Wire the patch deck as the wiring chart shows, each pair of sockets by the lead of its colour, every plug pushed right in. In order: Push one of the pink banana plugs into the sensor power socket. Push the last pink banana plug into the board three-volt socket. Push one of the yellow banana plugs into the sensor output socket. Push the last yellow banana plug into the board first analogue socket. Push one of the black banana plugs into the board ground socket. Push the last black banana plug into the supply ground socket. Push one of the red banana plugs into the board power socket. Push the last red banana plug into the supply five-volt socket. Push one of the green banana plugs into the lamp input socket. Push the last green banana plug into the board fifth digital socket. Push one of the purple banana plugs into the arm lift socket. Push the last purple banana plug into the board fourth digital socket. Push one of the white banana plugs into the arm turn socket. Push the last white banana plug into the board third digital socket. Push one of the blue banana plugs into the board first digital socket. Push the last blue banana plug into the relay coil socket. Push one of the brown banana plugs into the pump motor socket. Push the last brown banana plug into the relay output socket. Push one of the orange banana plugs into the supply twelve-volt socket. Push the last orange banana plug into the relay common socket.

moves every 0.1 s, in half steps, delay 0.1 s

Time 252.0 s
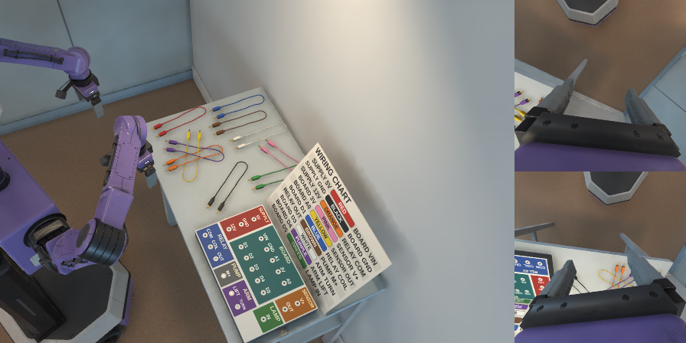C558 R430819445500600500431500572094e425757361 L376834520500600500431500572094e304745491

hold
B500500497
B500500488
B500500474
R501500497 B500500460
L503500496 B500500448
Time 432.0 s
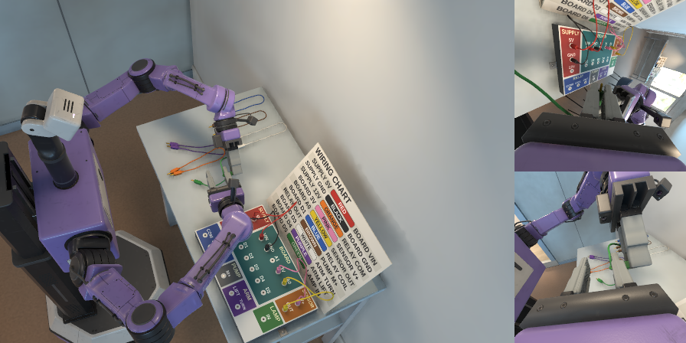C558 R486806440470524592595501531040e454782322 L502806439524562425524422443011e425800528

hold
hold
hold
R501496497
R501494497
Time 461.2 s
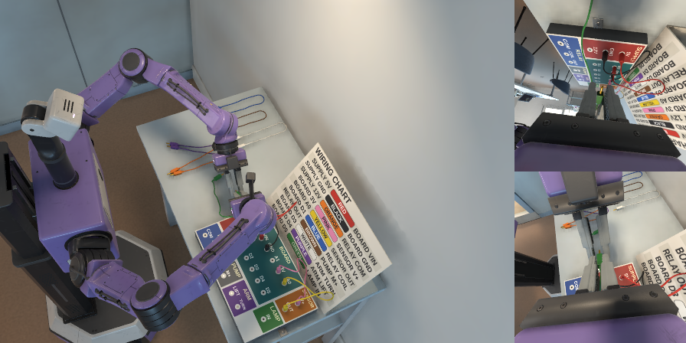C558 R503819428478571567595500532010e457775331 L502822432522571433595500532018e423780519

L471490584539500513500
L469504594558500519500
L466524600576500526500
L465544605584500529500
L467564599584500529500e510466431
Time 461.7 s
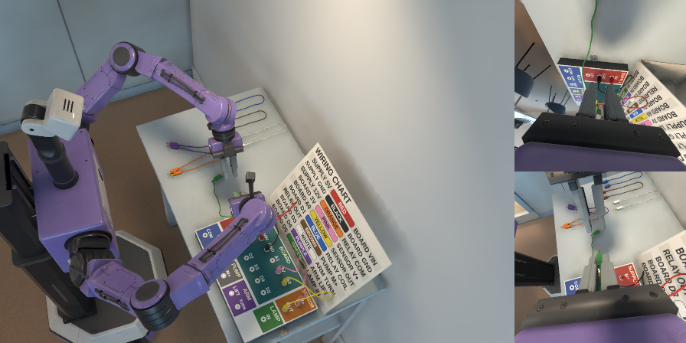C558 R503819428478571567595500532010e457775331 L496823449514590459595500532018e418772517

L471574589574500525500
L480570565555500518500
L487558542535500512500
L492536521
L495518509508500503500
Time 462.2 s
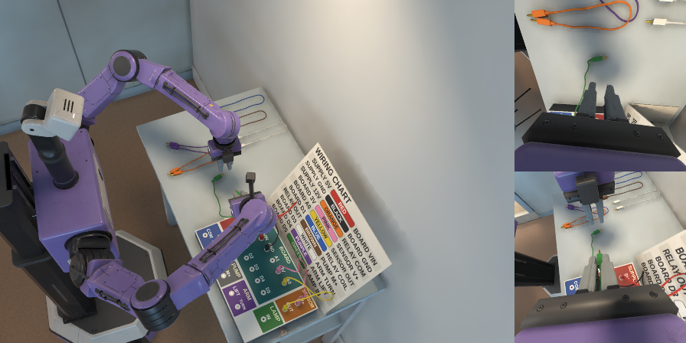C558 R503819428478571567595500532010e457775331 L492835463500600498595500532018e420768507

hold
hold
L500500500
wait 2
L498500501500510500500
L496500502500520500500
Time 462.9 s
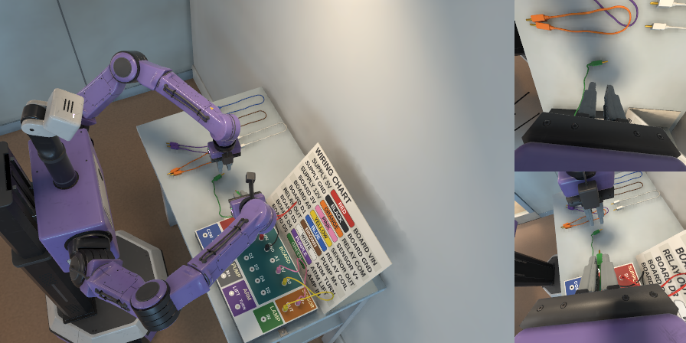C558 R503819428478571567595500532010e457775331 L492837464500600500595500532018e420768506

L492500506500542500500
L488500508500560500500
L485502511500580500500
L483504510500590500500e501528544
L484512512500596500500
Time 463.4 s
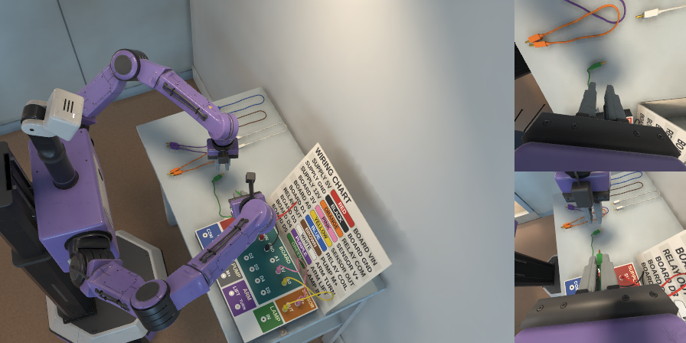C558 R503819428478571567595500532010e457775331 L490837465500600500600500503018e420769510

L482518513500596500500
L482526513500594500500
L481528511500590500500
L485528509500578500500
L490526507500560500500e504534527
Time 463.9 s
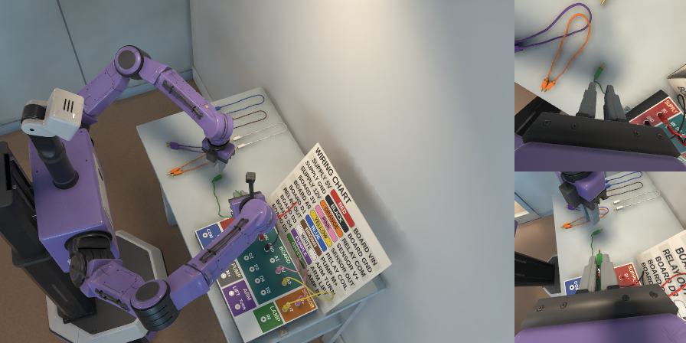C558 R503819428478571567595500532010e457775331 L486840467500600500581500442018e421776518

L494520505500538500500
L496514502500520500500
hold
hold
hold
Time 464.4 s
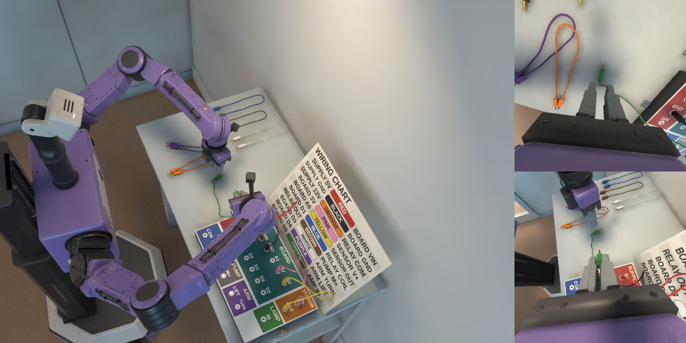C558 R503819428478571567595500532010e457775331 L485844468500600500562500421018e421781522

hold
L510514506500500500500
L517532512500502500500
L524562518
L526582518
L520584515500502500500
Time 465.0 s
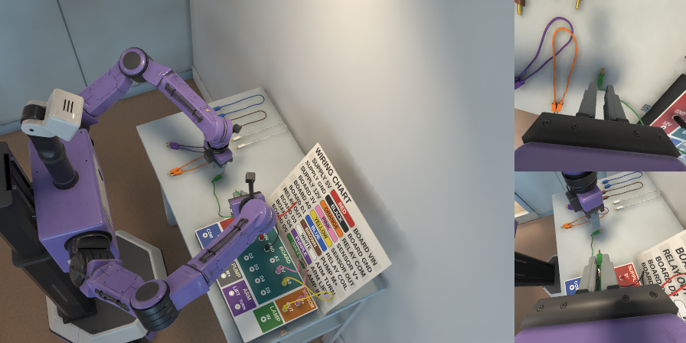C558 R503819428478571567595500531010e457775331 L487848469500600500561500421018e423783522

L511566508
L504540503
L500518500499500498482
Le502508504
hold
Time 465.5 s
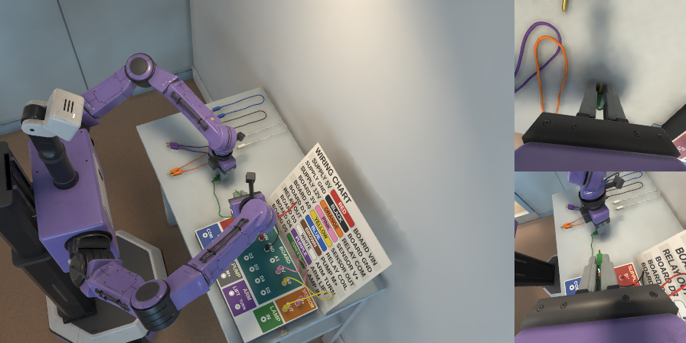C558 R503819428478571567595500532010e457775331 L490860471500600500561500420011e425788522

L500502500500500500500
L500498500
R500500496501498497500 L500484500
R503500488502494495500 L499462498
R509500463506482484500 L502418486497494499500
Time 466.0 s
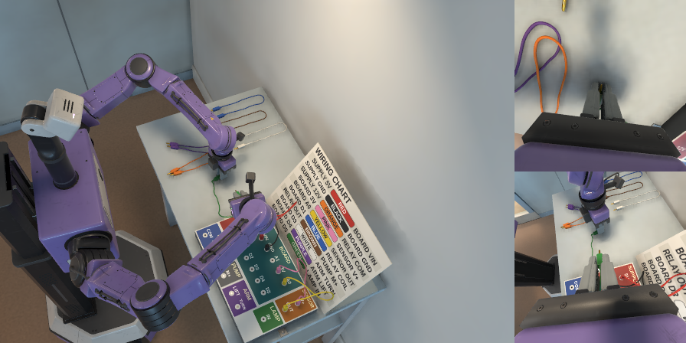C558 R503819428478571567595499532010e457775331 L490859471500600500561500420010e425788523

R514500431511468471500 L507376463490484498500e488450479
R524500391517450452500 L516340426480468496500e492440460
R530500358519434438500 L524324391471454494500e497438442
R536502337515424424500 L531334359461440496500e505444427
R540504326507418417500 L534360342455432499500e511456420
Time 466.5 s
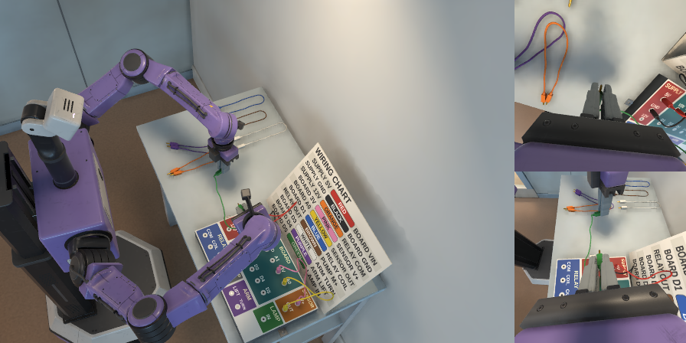C558 R507819414478570568582476551010e454782322 L492837463503600492571493430010e423780517

R542506321488414408500 L537404334450428502500
R546510317467412403500 L538442332447428505500
R549510313447412401500 L539472329444430509500
R551514312433416405500 L540486331442430514500
R549524318427432420500e467544463 L539492334441432519500
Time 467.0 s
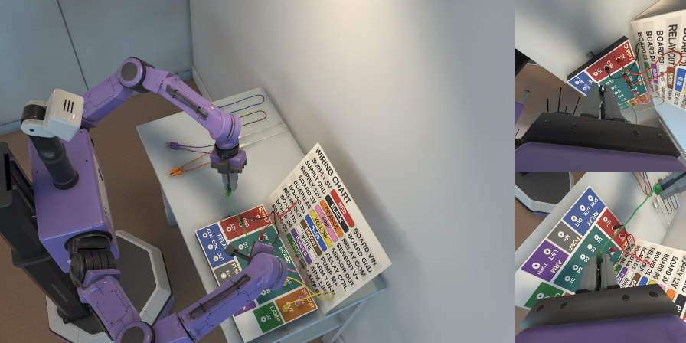C558 R515820379491586551516451586011e448791312 L499817430511593464594479475010e426774502

R546542330427452435500e469560462 L538494343440436522500
R536564366441476455500 L533496367444444522500
R526584406457490469500 L527496397452452520500
R515590447 L517496439466466516500
R507584477487500491500 L510498469476478511500
